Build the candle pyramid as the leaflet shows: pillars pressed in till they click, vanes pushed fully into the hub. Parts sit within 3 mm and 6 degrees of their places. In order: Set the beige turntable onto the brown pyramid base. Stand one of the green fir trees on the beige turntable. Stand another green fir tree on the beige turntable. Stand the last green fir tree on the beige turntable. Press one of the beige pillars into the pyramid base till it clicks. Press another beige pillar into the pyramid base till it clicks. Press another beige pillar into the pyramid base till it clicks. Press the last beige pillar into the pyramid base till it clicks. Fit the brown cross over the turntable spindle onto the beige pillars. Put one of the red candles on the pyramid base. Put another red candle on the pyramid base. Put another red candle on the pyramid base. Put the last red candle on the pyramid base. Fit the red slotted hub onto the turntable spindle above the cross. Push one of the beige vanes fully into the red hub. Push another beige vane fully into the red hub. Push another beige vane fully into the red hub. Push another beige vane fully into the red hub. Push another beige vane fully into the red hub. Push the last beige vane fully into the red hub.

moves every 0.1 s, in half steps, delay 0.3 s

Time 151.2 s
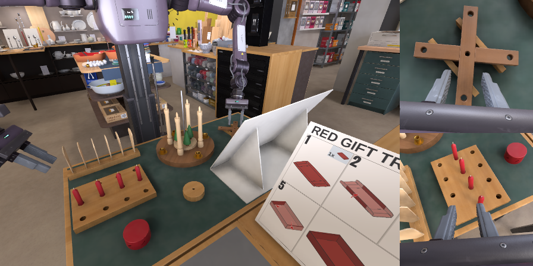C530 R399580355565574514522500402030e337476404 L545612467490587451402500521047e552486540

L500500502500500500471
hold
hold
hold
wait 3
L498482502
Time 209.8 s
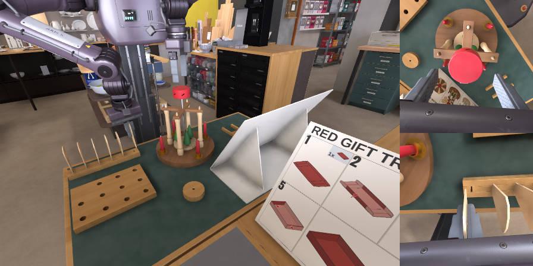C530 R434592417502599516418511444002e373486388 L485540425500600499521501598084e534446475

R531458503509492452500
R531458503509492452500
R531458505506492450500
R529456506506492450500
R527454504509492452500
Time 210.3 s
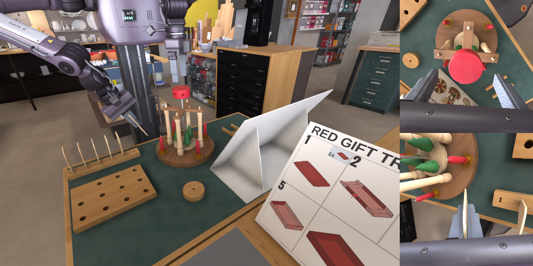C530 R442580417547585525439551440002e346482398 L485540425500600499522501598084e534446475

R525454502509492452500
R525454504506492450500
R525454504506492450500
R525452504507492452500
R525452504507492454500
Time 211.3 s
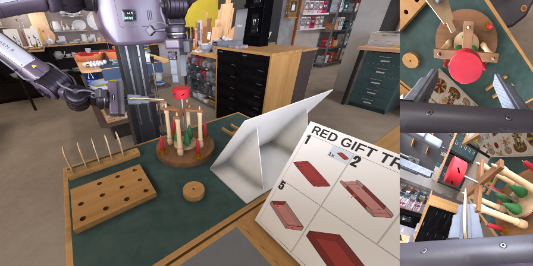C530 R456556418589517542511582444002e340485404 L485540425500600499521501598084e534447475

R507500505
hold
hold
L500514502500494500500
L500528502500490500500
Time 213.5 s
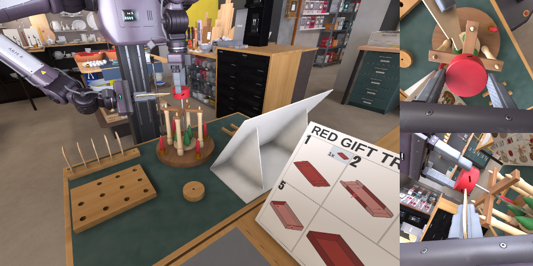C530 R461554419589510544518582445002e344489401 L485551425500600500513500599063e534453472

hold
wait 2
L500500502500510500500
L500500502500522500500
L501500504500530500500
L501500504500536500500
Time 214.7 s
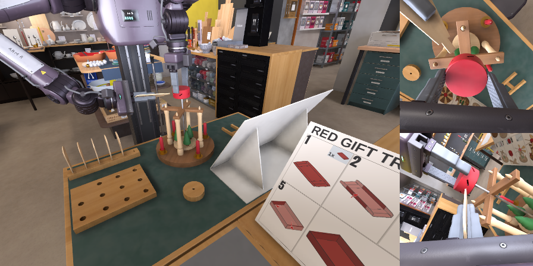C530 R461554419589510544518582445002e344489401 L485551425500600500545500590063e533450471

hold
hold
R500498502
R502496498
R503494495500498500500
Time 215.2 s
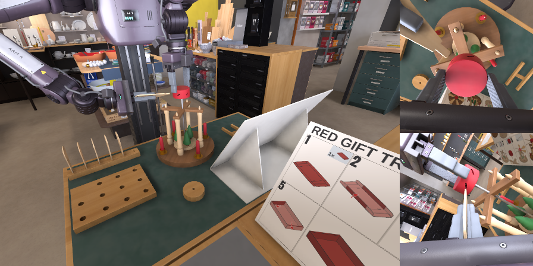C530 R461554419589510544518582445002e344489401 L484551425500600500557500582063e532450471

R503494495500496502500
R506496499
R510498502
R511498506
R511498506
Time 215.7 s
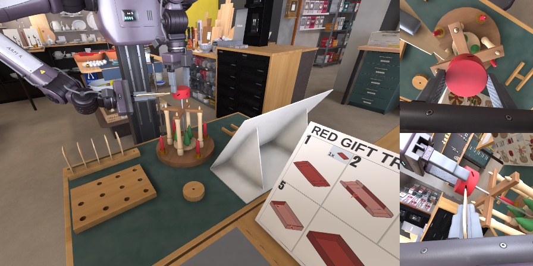C530 R461553418589510545518582446002e345489401 L484551425500600500557500582063e532450471

R511498506
R511500506
R511500506
R511498506
R509498509
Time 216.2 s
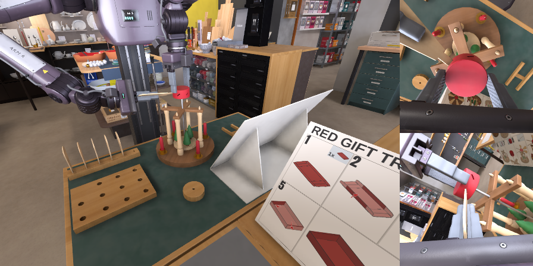C530 R464553419589510545518582446002e347490400 L484551425500600500557500583063e532450471

R511498508
R511498506
R511498506
R509498507
hold
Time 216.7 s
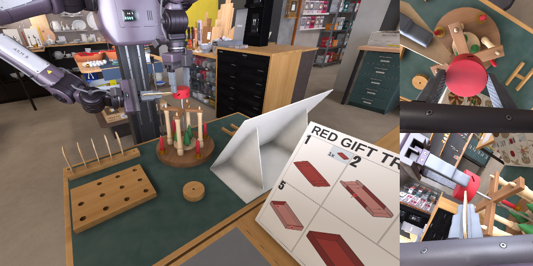C530 R467553420589510545518582446002e349491399 L484551425500600500557500582063e532450471

hold
R503498504500500498518
hold
R503498504500500500500
hold
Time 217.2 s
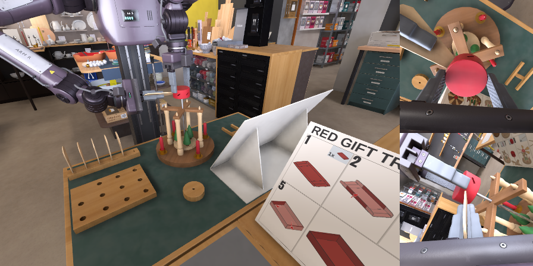C530 R469553420589510545519582446002e349492399 L485551425501600500556500583063e532450471

hold
hold
hold
R488500498
R469500493
R443498485
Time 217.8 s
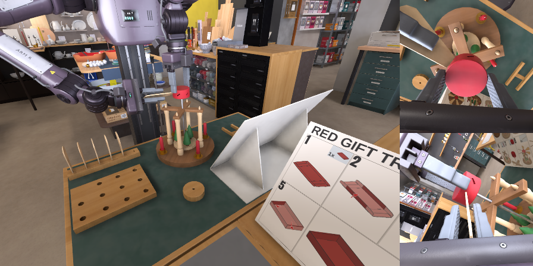C530 R469553420589510545519582446020e349492399 L484551425500600500557500582063e532450471

R421498476500500500506
R421504476499500506500
R432510480498502514500
R453516487496504527500
R471524496494506541500
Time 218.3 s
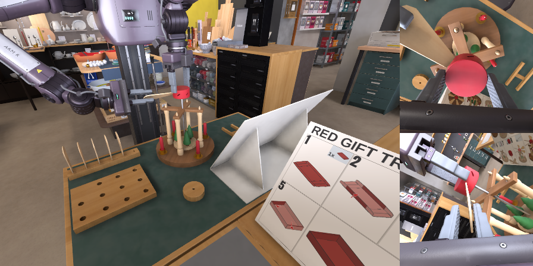C530 R457553416589510545518582446020e342487403 L484551425500600500557500582063e532450471

R478528499491508548500 L503500504500492502500
R478530499491508548500 L503500504500482502500
R476530500491508548500 L500500502500472500500
R474528500491508548500 L500500502500466498500
R472526500491508548500 L500500502500464500500
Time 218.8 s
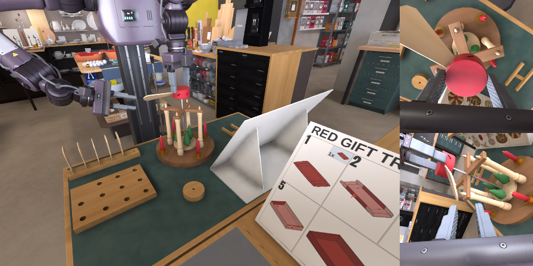C530 R444559413584538539491581442026e332479409 L484551425500600500554500584063e533450472

R472526500493508548500 L500500502498464500500
R474526500494508550500 L501500504498464500500e502506500
R474526500492508550500 L501500504500464500500
R472524500491508548500e550498456 L501500504500464500500
R469524499491508548500 L500500502500464500500
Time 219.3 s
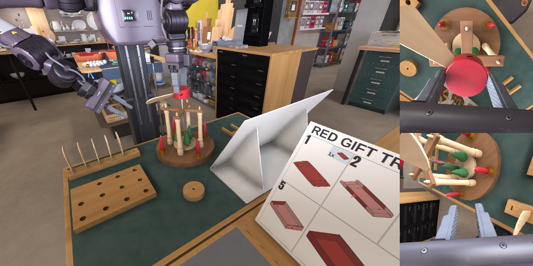C530 R435568412557577529448561440026e333477408 L484551424500600500522500597063e534452472

R467522499491508548500 L500500502500464500500
R470522501493508548500 L500500502500464500500
R470522501491508548500 L501500504498464500500e498492500
R472524502491508546500 L501500504498466500500e494484499
R480528503495506533500 L501500504500470500500
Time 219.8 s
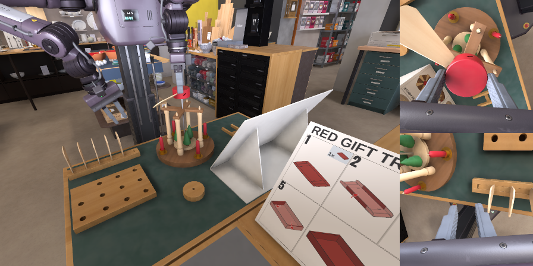C530 R427575411518596519423526442026e349477396 L484551424500600500487500599063e534454471

R490534504499504516500 L501500504500474500500
R497524505 L498500502500484500500
R499508504
hold
L501500504
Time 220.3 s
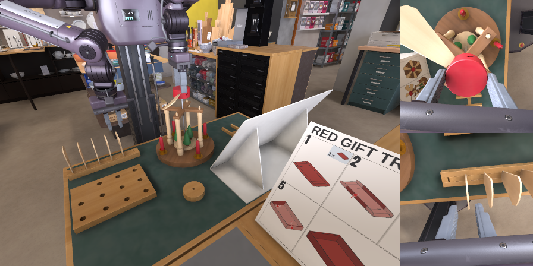C530 R422582411491598515416500446026e364480390 L485551424500600500461500592063e534453472

hold
hold
hold
R503500504
hold
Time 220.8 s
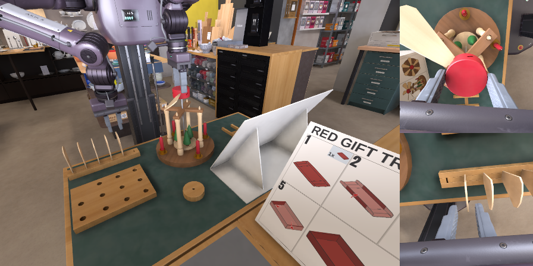C530 R421583411491598515416500446026e364480389 L484551425500600500458500591063e534453472

hold
R500514502
R500530502
R500542502
R500550502498498500500
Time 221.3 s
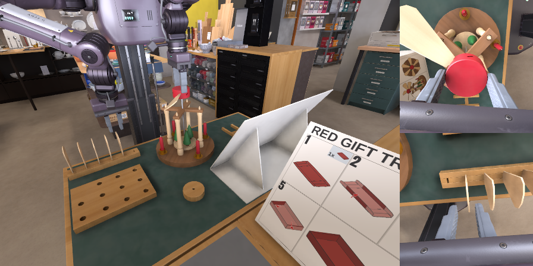C530 R422585411491598515416500446026e365481389 L484551425500600500459500591063e534453471

R498556502
R498554502
R500542502
R500530502
R500514502
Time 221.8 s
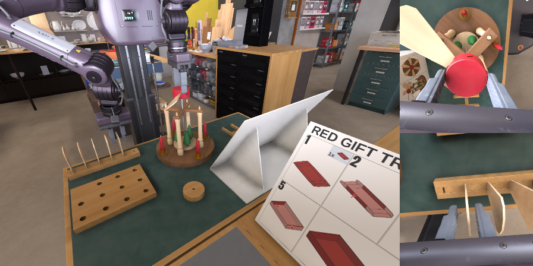C530 R422597411490598514416499445026e368487389 L484551424500600500459500591063e534453471

R500502502
hold
R501498504500500500474
hold
hold
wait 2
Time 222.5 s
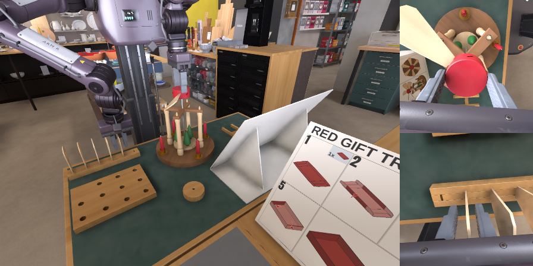C530 R422603411490598514416500445026e370490390 L484551425500600500459500591063e534453471

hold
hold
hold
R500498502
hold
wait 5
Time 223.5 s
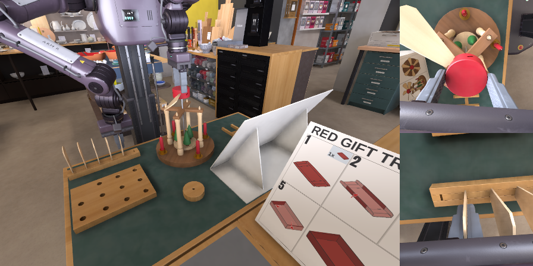C530 R422603411490598514416500445002e370490390 L484551424500600500459500591063e534453471

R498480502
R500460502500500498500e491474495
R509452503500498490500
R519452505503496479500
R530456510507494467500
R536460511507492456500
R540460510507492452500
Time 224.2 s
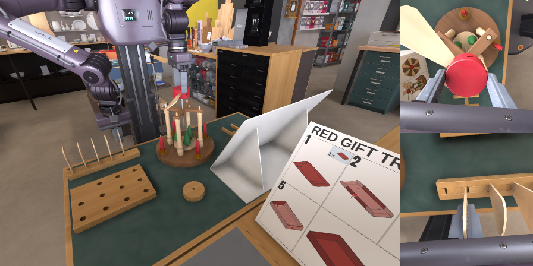C530 R423595411496599515417505444003e367486390 L485551424500600500459500591063e534453471

R540460510509492452500
R540460510508492450500
R542458512506492450500
R540456512506492450500
R538454510508492450500
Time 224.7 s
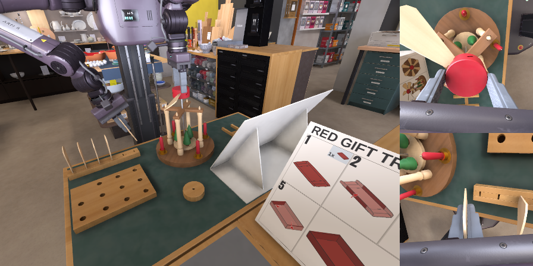C530 R433584413535591522431541440002e347481398 L484551425500600500459500591063e534453472

R536454511509492452500
R536454511507492452500
R536454511507492452500
R534454511507492452500
R534452511506492450500
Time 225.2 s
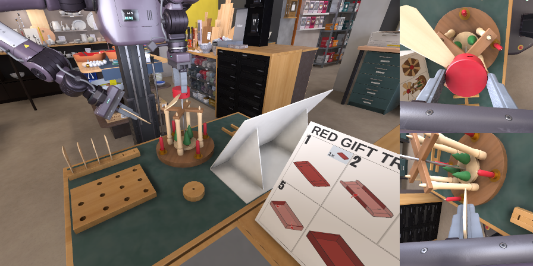C530 R445570415572561532466572440002e335480406 L484551424500600500459500591063e534453472

R534452511507492452500
R534454513507492456500
R534460513506494461500e533528481
R534476513504496475500
R532490513502498490500
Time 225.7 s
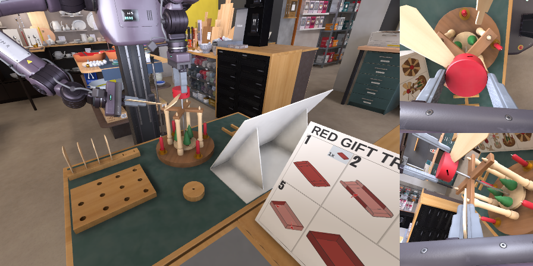C530 R453558417588526541503582443002e337484405 L484551424500600500459500591063e534453472

R520498511
hold
hold
hold
R500498502
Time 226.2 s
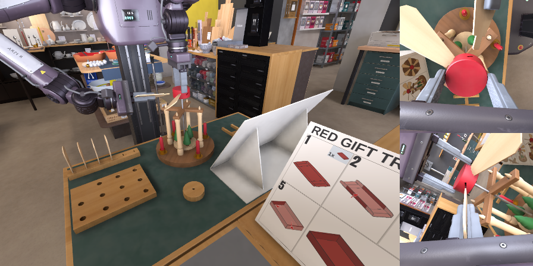C530 R461554419589510544518582445002e344489402 L485551425500600500459500591063e534453472

hold
R504496499
R506494497498502500500
R508494499
R510496502
R511498506
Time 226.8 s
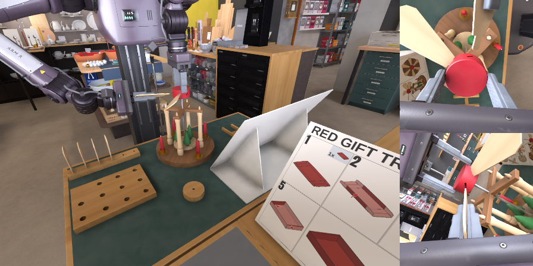C530 R461554419589510543517582445002e344489402 L484551424500600500459500591063e534453471

R511498506
R511498506
R511500506
R511500506
R511498506
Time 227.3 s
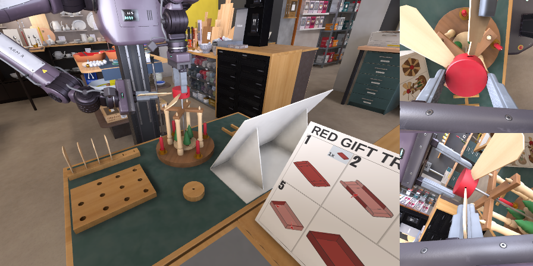C530 R464553419590511543517581444002e345490401 L484551424500600500459500591063e534453471

R509498507
R509498507
R511500506
R511500506
R509498507
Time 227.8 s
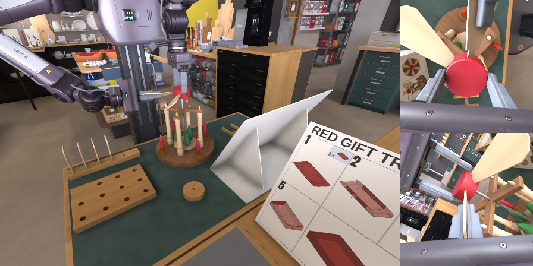C530 R466553420590511543517581444002e347491400 L484551424500600500459500591063e534453471

R507498505
hold
hold
R501498504500500500518
hold
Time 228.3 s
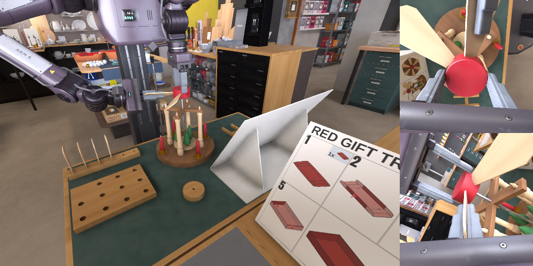C530 R469553420590511543517581445002e348492399 L485551425501600500459500591063e534453471

hold
hold
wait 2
R496500501
R481500495
R460500490
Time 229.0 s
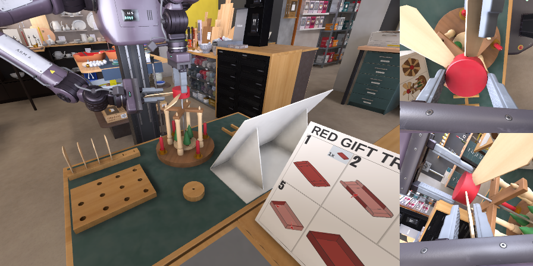C530 R469553421590511543517582445020e348492399 L484551424500600500459500591063e534453471

R434500482
R417500476500500500506
R422504478497500509500
R436512482497502519500
R455520487495506533500
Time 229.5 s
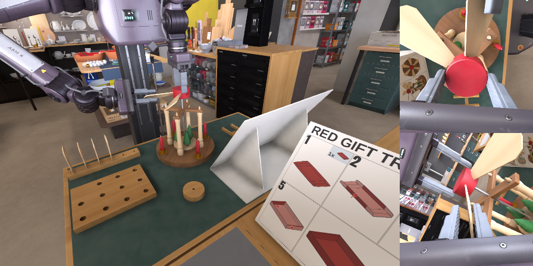C530 R457553417590511543517581444020e339487404 L484551424500600500459500591063e534453471

R466526491495508543500 L503500504500498502500
R469528493493508548500 L503500504500488500500
R466530491492508550500 L500500502498476500500
R464528491491508548500 L500500502498468500500
R464528491493508548500 L501500504500464500500
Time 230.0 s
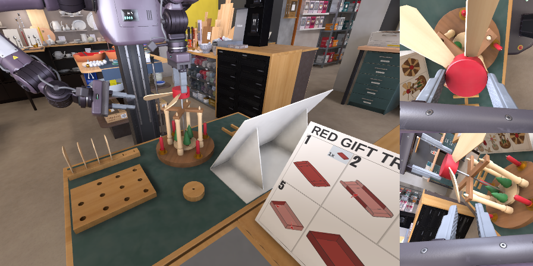C530 R442559412585537537491581442026e330478411 L484551425500600500457500590063e534453472

R464526491493508548500 L501500504500464500500e495496497
R462526492493508548500 L502500502500464500500e491480497
R462526492494506550500 L502500502500464500500
R462524492494508550500 L501500504500462500500
R462524492491508548500 L503500504500462500500
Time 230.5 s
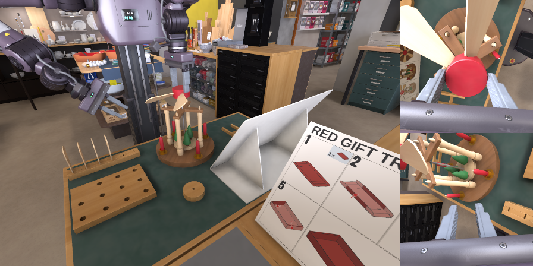C530 R432567409562574528452563439026e329475412 L485551424500600500431500572063e534453472

R461522494491508548500e551504454 L502500502500464500500
R461522494494508550500 L500500502498464500500
R460520492493508548500 L501500504498464500500e500502500
R461522494493508548500 L501500504500464500500e496486499
R465526495494508541500 L501500504500464500500e493486497
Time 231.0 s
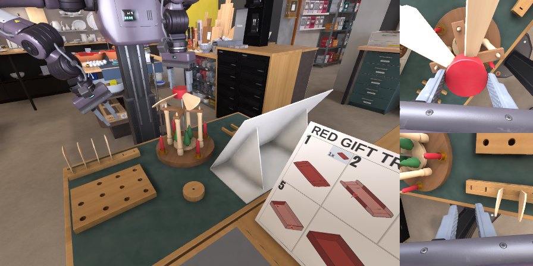C530 R421574406523595519425530441026e339476402 L485551424500600500410500543063e535455472

R480532499496504525500 L500500502500470500500
R492532501498502510500 L501500504500478500500
R498518502
hold
hold
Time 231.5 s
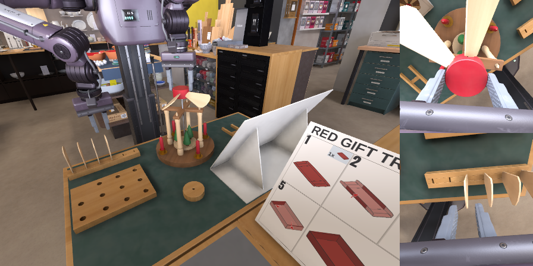C530 R412582404491599514416500446026e353480394 L485551424500600500401500512063e534453472

R501502504
R501514504
R501530504
R503542504502498500500
R501550504
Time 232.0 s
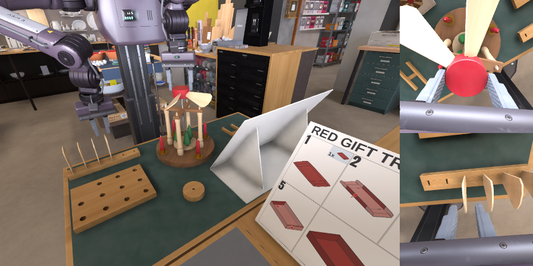C530 R412584404491599514416500446026e354480393 L485551424500600500400500510063e534453472

R500554502
R500554502
R500544502
R501530504
R501514504
